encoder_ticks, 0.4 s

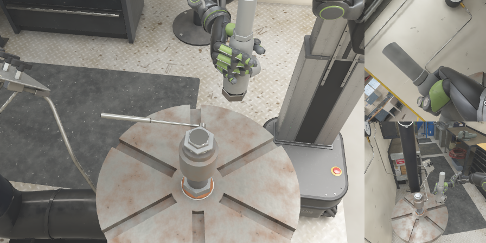R joints 163 9 -70 116 -83 102 140, 381 -361 337, 47 88 0, 88 -47 1, 23, tips 15 26 111, 24 73 114, 6 57 113, -11 64 110, -28 91 94. Torso joints 794. Camera 911 -417 868, -56 -9 -83, -14 99 -2
3899,2150,1248,3367,1106,3214,3637,23,15,26,111,24,73,114,6,57,113,-11,64,110,-28,91,94,794

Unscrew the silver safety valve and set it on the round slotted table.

3815,2272,1289,3412,1108,3217,3442,8,22,57,101,24,59,112,6,54,112,-11,61,110,-28,93,93,794
